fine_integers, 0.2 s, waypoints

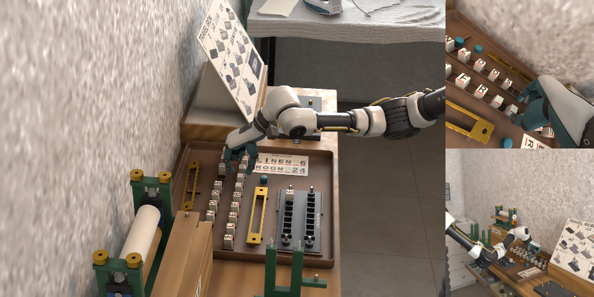R 494 -545 919, 0 0 -100, 85 -52 0, 15, tips 15 26 125, 15 69 126, 7 43 74, -10 40 66, -21 39 60. Base. Camera 1086 721 1874, -33 -77 -54, -92 40 -1
49381,-54487,91867,-27409,-15322,-59,1525,1498,2558,12474,1480,6855,12566,653,4310,7408,-964,3980,6571,-2125,3874,5965,0,0,0

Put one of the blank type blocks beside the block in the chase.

49318,-54436,90380,-27410,-15319,-55,646,1498,3158,12474,1480,6255,12566,641,4387,7366,-972,4042,6502,-2106,3865,5967,0,5,1
